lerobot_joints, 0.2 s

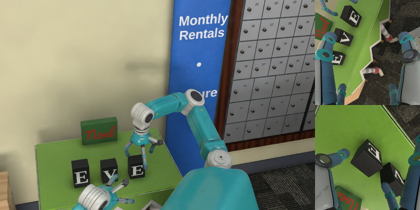R joints 124 74 -66 119 -70 104 -149, 456 -228 734, 9 -10 -99, 72 69 0, 83, tips 0 -48 123, 96 0 108, 0 48 123, -90 0 114. L joints 88 54 -15 137 -84 85 -66, 394 74 770, 19 -72 -67, -97 -25 0, 126, tips 0 73 123, 73 0 123, 0 -73 123, -73 0 123. Torso joints 47. Camera -173 897 1769, 38 -76 -53, -88 -47 4
{"right_j1.pos": 123.6, "right_j2.pos": 74.3, "right_j3.pos": -65.9, "right_j4.pos": 119.2, "right_j5.pos": -69.6, "right_j6.pos": 103.9, "right_j7.pos": -148.5, "right_grip.pos": 65, "right_thumb_x.pos": 0.0, "right_thumb_y.pos": -48.1, "right_thumb_z.pos": 122.9, "right_index_x.pos": 96.3, "right_index_y.pos": 0.0, "right_index_z.pos": 108.5, "right_middle_x.pos": 0.0, "right_middle_y.pos": 47.9, "right_middle_z.pos": 123.0, "right_ring_x.pos": -89.8, "right_ring_y.pos": 0.0, "right_ring_z.pos": 114.0, "left_j1.pos": 87.7, "left_j2.pos": 53.9, "left_j3.pos": -15.5, "left_j4.pos": 137.2, "left_j5.pos": -83.6, "left_j6.pos": 84.9, "left_j7.pos": -65.6, "left_grip.pos": 100, "left_thumb_x.pos": 0.0, "left_thumb_y.pos": 72.7, "left_thumb_z.pos": 123.1, "left_index_x.pos": 72.8, "left_index_y.pos": 0.0, "left_index_z.pos": 123.1, "left_middle_x.pos": 0.0, "left_middle_y.pos": -72.8, "left_middle_z.pos": 123.1, "left_ring_x.pos": -72.8, "left_ring_y.pos": 0.0, "left_ring_z.pos": 123.1, "t1.pos": 47.1}

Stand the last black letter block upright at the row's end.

{"right_j1.pos": 128.6, "right_j2.pos": 73.2, "right_j3.pos": -62.5, "right_j4.pos": 122.7, "right_j5.pos": -62.0, "right_j6.pos": 106.6, "right_j7.pos": -140.9, "right_grip.pos": 66, "right_thumb_x.pos": 0.0, "right_thumb_y.pos": -48.2, "right_thumb_z.pos": 122.9, "right_index_x.pos": 95.7, "right_index_y.pos": 0.0, "right_index_z.pos": 108.9, "right_middle_x.pos": 0.0, "right_middle_y.pos": 48.2, "right_middle_z.pos": 123.0, "right_ring_x.pos": -93.2, "right_ring_y.pos": 0.0, "right_ring_z.pos": 110.9, "left_j1.pos": 87.7, "left_j2.pos": 53.9, "left_j3.pos": -15.5, "left_j4.pos": 137.2, "left_j5.pos": -83.6, "left_j6.pos": 84.9, "left_j7.pos": -65.6, "left_grip.pos": 100, "left_thumb_x.pos": 0.0, "left_thumb_y.pos": 72.7, "left_thumb_z.pos": 123.1, "left_index_x.pos": 72.8, "left_index_y.pos": 0.0, "left_index_z.pos": 123.1, "left_middle_x.pos": 0.0, "left_middle_y.pos": -72.8, "left_middle_z.pos": 123.1, "left_ring_x.pos": -72.8, "left_ring_y.pos": 0.0, "left_ring_z.pos": 123.1, "t1.pos": 47.1}
